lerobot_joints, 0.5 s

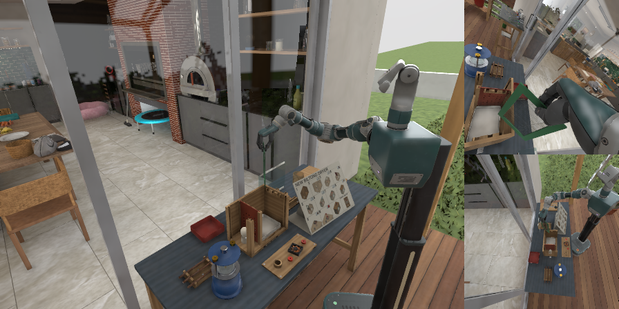R joints 43 57 -20 110 66 -77 13, 564 -254 1222, 13 10 -99, 93 32 16, 0, tips 16 41 123, 21 55 126, 4 52 124, -12 48 121, -28 51 109. Torso joints 859. Base. Camera 551 1032 1803, 13 -89 -43, -99 -12 -5
{"j1.pos": 42.7, "j2.pos": 57.3, "j3.pos": -20.0, "j4.pos": 109.7, "j5.pos": 66.0, "j6.pos": -76.7, "j7.pos": 13.2, "grip.pos": 0, "thumb_x.pos": 16.0, "thumb_y.pos": 41.0, "thumb_z.pos": 123.3, "index_x.pos": 20.8, "index_y.pos": 55.0, "index_z.pos": 125.8, "middle_x.pos": 4.4, "middle_y.pos": 51.6, "middle_z.pos": 123.7, "ring_x.pos": -12.2, "ring_y.pos": 47.6, "ring_z.pos": 120.9, "little_x.pos": -28.0, "little_y.pos": 50.6, "little_z.pos": 109.3, "t1.pos": 858.8, "forward.pos": 0.0, "left.pos": 0.0, "turn_left.pos": 0.0}

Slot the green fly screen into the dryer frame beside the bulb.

{"j1.pos": 55.9, "j2.pos": 38.8, "j3.pos": -30.2, "j4.pos": 92.8, "j5.pos": 70.0, "j6.pos": -77.6, "j7.pos": -4.8, "grip.pos": 0, "thumb_x.pos": 18.1, "thumb_y.pos": 73.1, "thumb_z.pos": 105.2, "index_x.pos": 19.1, "index_y.pos": 30.3, "index_z.pos": 112.9, "middle_x.pos": 4.9, "middle_y.pos": 42.8, "middle_z.pos": 119.0, "ring_x.pos": -11.4, "ring_y.pos": 43.4, "ring_z.pos": 119.1, "little_x.pos": -27.7, "little_y.pos": 51.3, "little_z.pos": 109.3, "t1.pos": 858.8, "forward.pos": 0.1, "left.pos": 0.2, "turn_left.pos": 0.0}
